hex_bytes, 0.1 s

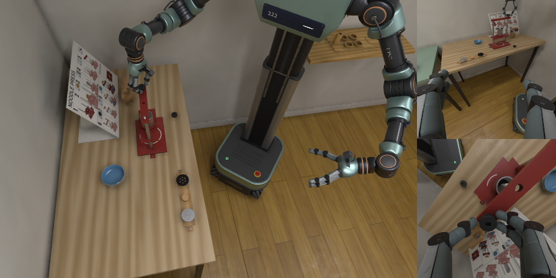R -240 880 825, 0 100 0, -55 0 -84, 31, tips 0 -25 145, 12 24 146, -12 24 147. L 436 897 467, -89 41 17, 24 11 97, 126, tips 0 75 145, 12 -74 147, -12 -74 147. Base. Camera 1152, 4 84 54, 100 -5 0

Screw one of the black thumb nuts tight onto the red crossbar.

7F77FE800801802579BFF800800800800800800800800800800800800800800800000800800800800800800800800800800800800
